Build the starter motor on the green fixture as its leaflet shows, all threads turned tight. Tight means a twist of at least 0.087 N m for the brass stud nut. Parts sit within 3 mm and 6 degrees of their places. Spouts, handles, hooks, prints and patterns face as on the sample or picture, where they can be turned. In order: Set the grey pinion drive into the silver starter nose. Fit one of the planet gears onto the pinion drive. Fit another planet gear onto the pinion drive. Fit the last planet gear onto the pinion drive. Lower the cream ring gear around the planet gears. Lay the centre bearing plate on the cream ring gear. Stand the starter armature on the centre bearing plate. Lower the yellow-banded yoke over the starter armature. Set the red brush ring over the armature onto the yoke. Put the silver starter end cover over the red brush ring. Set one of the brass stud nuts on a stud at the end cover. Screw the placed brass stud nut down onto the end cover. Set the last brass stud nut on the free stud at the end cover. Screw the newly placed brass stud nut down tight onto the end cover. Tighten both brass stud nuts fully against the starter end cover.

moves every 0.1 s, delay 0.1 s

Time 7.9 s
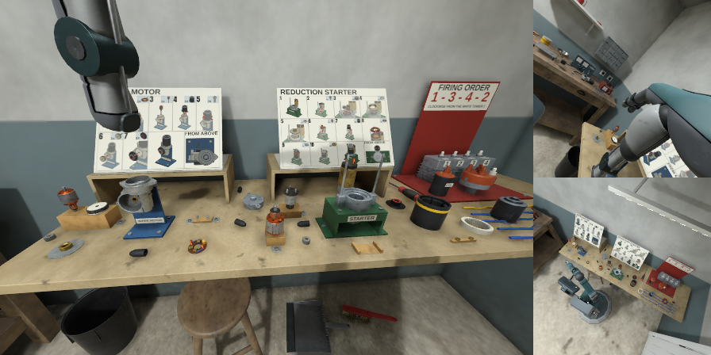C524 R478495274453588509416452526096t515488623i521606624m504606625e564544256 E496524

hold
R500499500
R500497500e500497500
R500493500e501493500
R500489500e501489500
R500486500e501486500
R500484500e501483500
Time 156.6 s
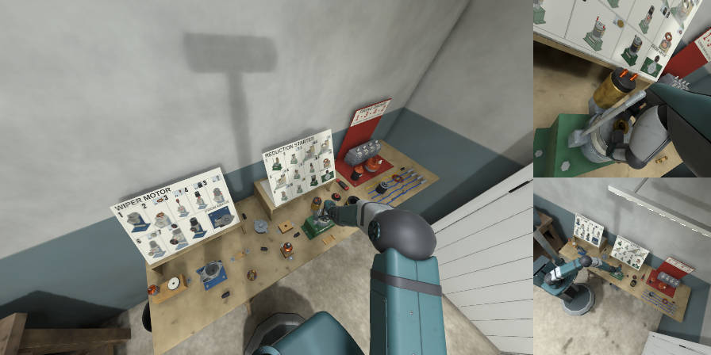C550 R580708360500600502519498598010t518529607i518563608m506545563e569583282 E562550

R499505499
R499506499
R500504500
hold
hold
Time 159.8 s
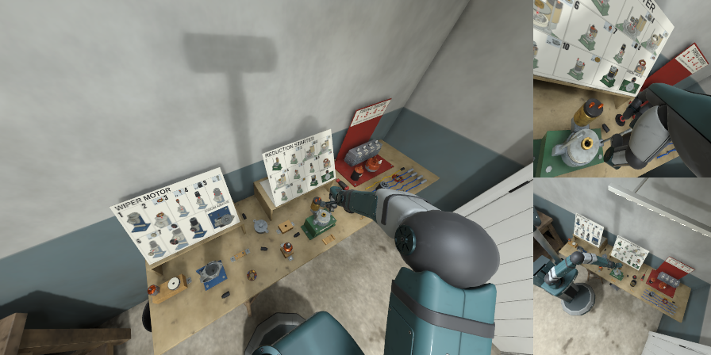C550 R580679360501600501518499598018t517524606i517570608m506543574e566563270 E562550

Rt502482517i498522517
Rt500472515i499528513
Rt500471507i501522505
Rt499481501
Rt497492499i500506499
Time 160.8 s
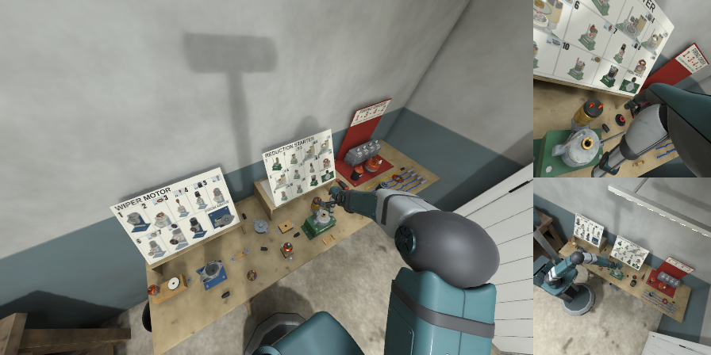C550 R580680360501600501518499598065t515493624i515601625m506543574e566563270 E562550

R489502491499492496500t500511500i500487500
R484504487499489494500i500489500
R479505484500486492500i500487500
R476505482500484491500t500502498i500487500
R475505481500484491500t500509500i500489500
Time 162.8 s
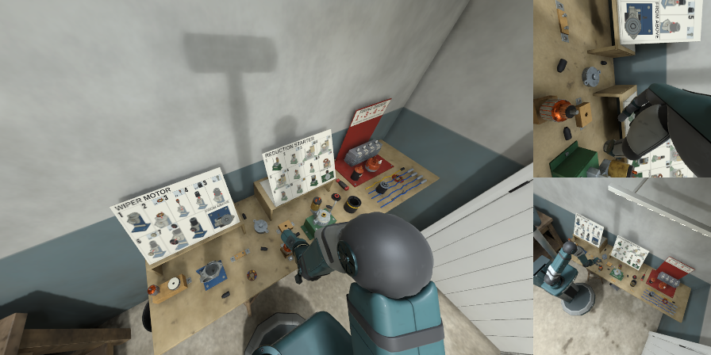C550 R534692322539577551421500561024t515520625i515574626m506543575e540561269 E562550

R478526480507488495500
R486535487505493497500
R493534494502497499500
R497526498
R499515499
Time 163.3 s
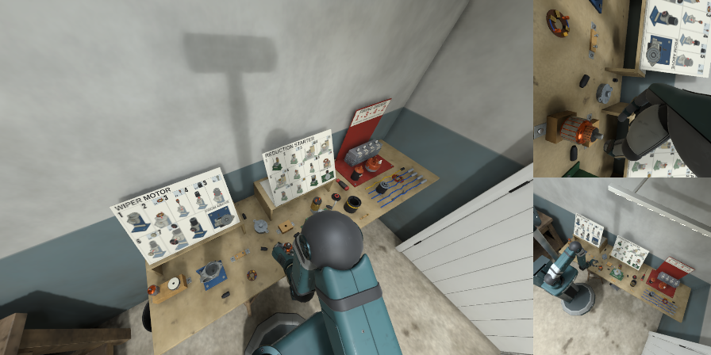C550 R527706316536571561414500551024t515520624i515574626m506543575e533578278 E562550

hold
hold
hold
R502504504500501500500
R505508508500502500500
R508512511500503500500
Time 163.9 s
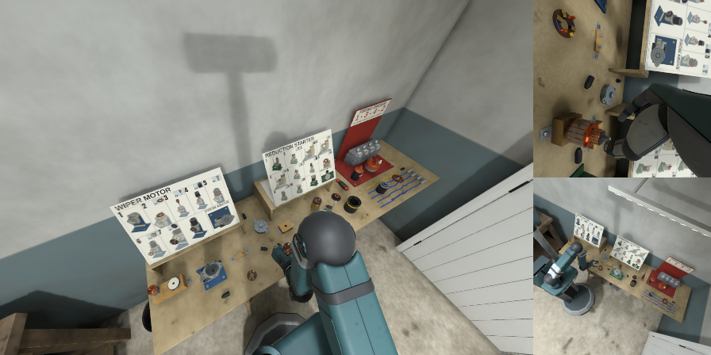C550 R528709317537571560414500552024t515520624i515574626m506543575e533581280 E562550

R509514512500503500500
R508514511500503500500
R506514508
R504513504
R502510501
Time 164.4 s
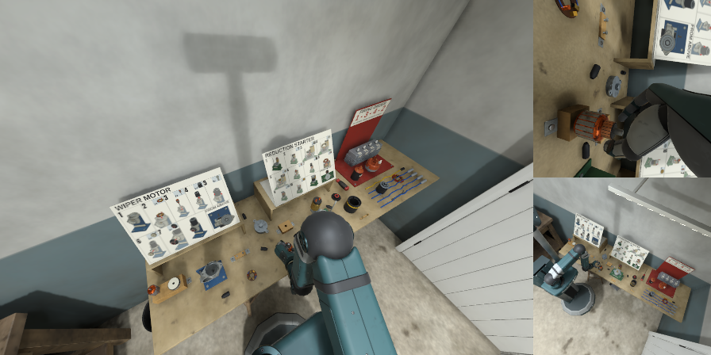C550 R532716322539571559417500555024t515520624i515574626m506543575e535588284 E562550

R501505500
R500502500
hold
hold
Rt500505500i500494500
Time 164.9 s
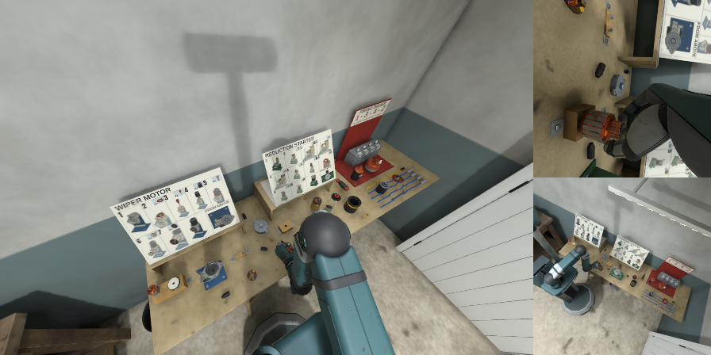C550 R532718322539571559417500555024t515520624i515574626m506543575e535590284 E562550

hold
Rt500505500i500494500
Rt500504500i500494500
Rt500504500i500499500
Rt500504500
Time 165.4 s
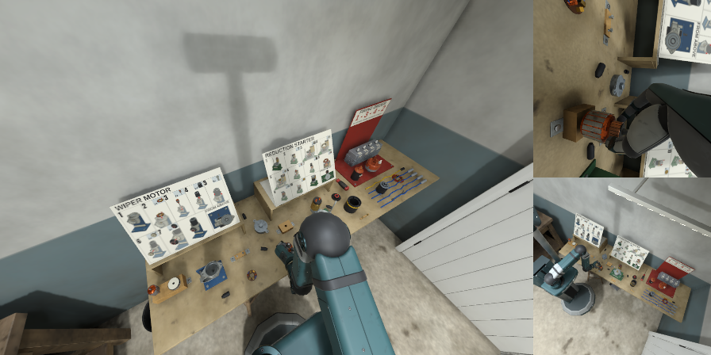C550 R532718322539571559417500555014t516527624i515568626m506543575e535590284 E562550

Rt500504500i500500499
Rt499500500i500497499
Rt500507498i501489498m500500499
Rt501513496i502483496m500500497
Rt502518494i503480494
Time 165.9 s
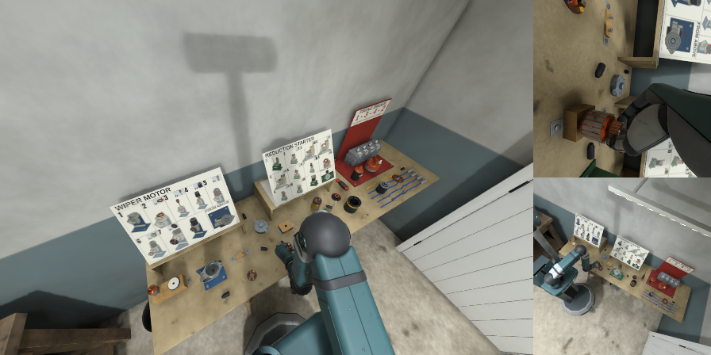C550 R532718322539571559417500555011t515529624i515567626m507544573e535590284 E562550

Ri503480493m500500497
Rt501518494i502479493m500500497
Ri502479493m500500497
Rt501519494m500500497
R501498500t502520493m500500497
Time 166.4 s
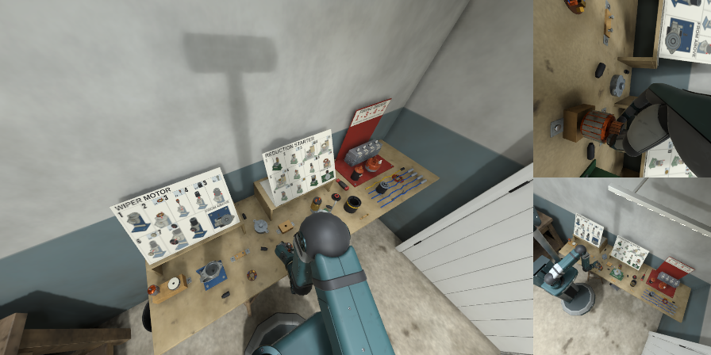C550 R532718322539571559417500555010t515530624i515566625m507544569e535590284 E562550

R501494500i504479493m500500497
R500488500m500500497
R500483500
R500482499t500520494m500501497
R499479498
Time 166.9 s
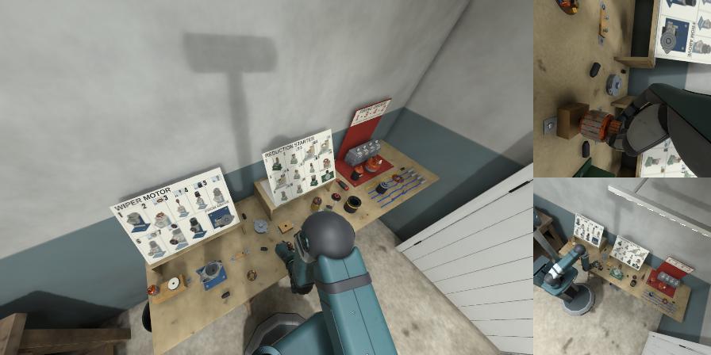C550 R532713322539571559417500555010t517530624i517566625m507544564e536585282 E562550

R498478496
R494478489500498500500
R491479484500497500500
R490481485501497500500
R493486488501498500500
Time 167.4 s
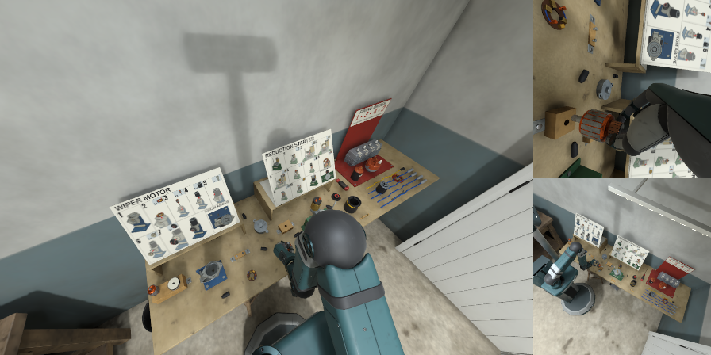C550 R529703317537571560415500552011t517529624i517566625m507545563e534574277 E562550

R496492493500499500500
hold
hold
hold
R500490500501499499500
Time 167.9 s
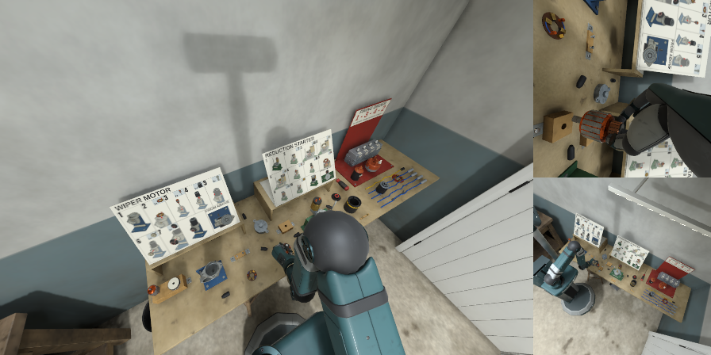C550 R527701316536571560414500551011t517529624i517566625m507545563e534573275 E562550

R500480500
R500468499501499498500
R501458499
R501448499500499499500
R501444500
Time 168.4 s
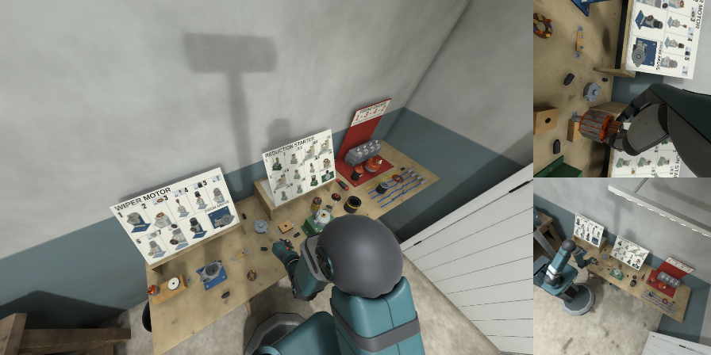C550 R527684316537570562413502550011t517529624i517566625m507545563e537556263 E562550

R504443502500501500500
R510445507500503500500
R521453517500506500500
R531465526501509500500
R539478533501511500500
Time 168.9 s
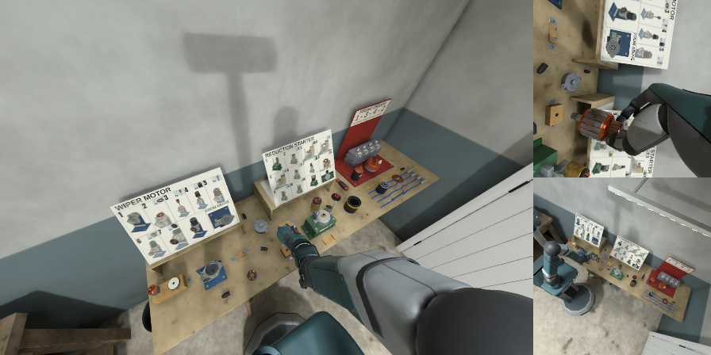C550 R535660322541570559417501556011t517529624i517566625m507545563e546540241 E562550

R542489537500511500500
R544495537500511500500
R545497537501511500500
R546497537501510499500
R545497537500509499500
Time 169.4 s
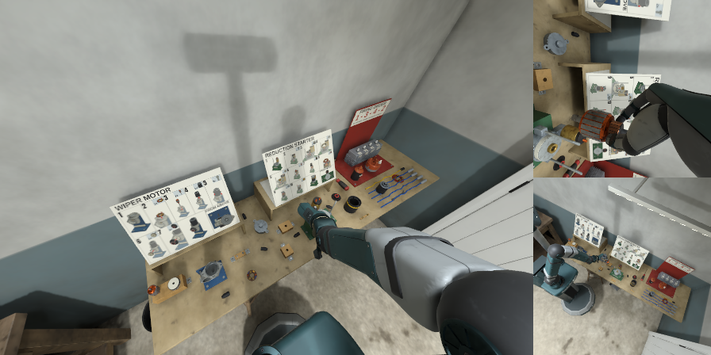C550 R557657341551570550429501571011t517529624i517566625m507545563e553543247 E562550

R545497537500509500500
R544498536501508500500
R538504530501507499500
R529512523501505499500
R517519513
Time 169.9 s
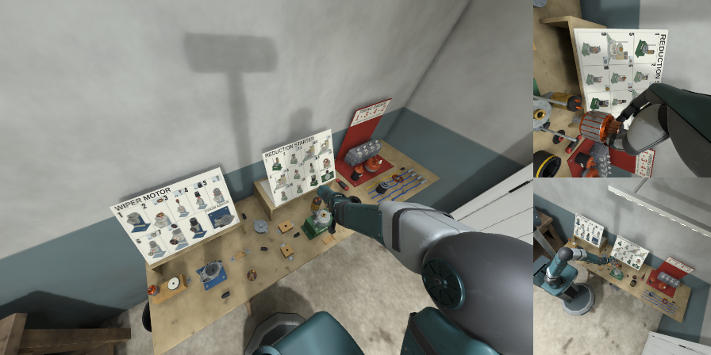C550 R577659357558570543439502579011t517529624i517566625m507545563e560551258 E562550

R507521505
R501521500
R500520499
R500520499
R500520499
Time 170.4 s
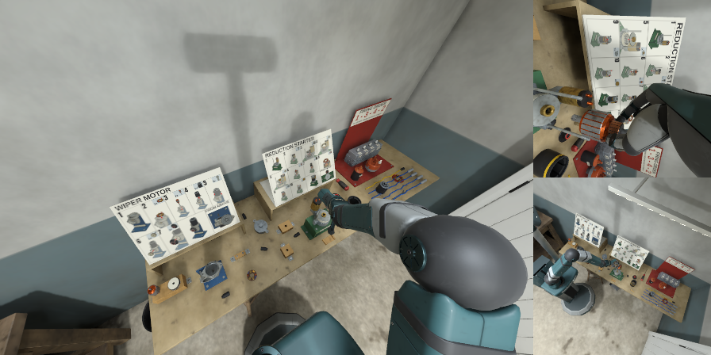C550 R579670359558569543440502580011t517529624i517566625m507545563e561558266 E562550

R499520499
R499519499
R500518498
R500515499
R500508499
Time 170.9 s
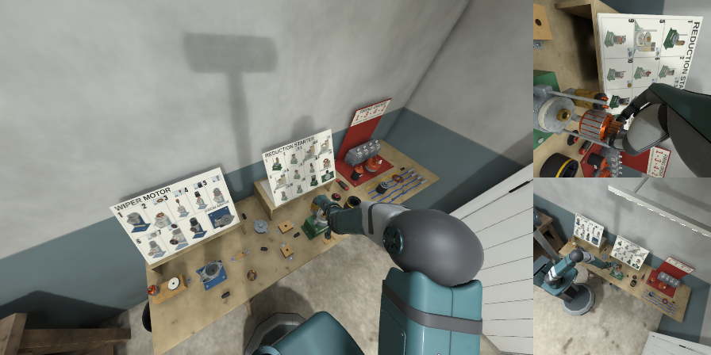C550 R579681359558569542440502580011t517529624i517566625m507545563e562564272 E562550

hold
hold
hold
R500499499
R500499500500501501500
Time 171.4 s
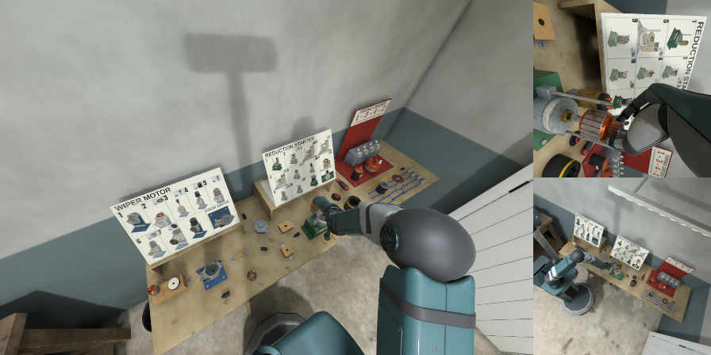C550 R579681359558569543440502580011t517529624i517566625m507545563e562565272 E562550

R500499500499501502500
R500501499499501502500
R500504499
R500506499
R500506499500500500500
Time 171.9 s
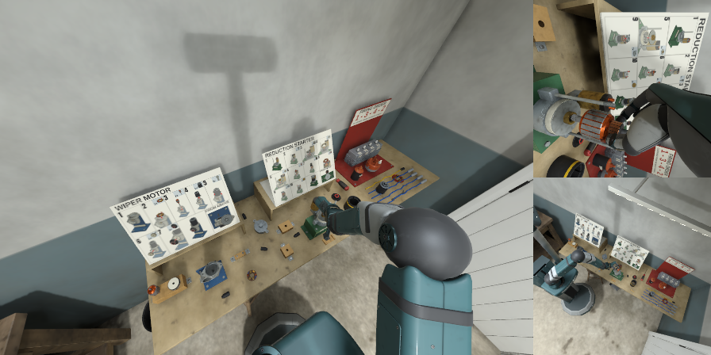C550 R579684359557571541441501581011t517529624i517566625m507545563e562566273 E562550

R500506499
R500507499
R500507499
R500506499
R499505499t500521492
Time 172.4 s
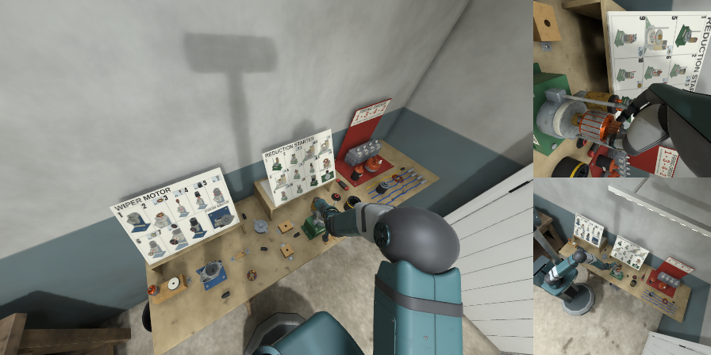C550 R579688359557571541441501581011t517529624i517566625m507545563e563569275 E562550

R499505499
R500504499
hold
hold
hold
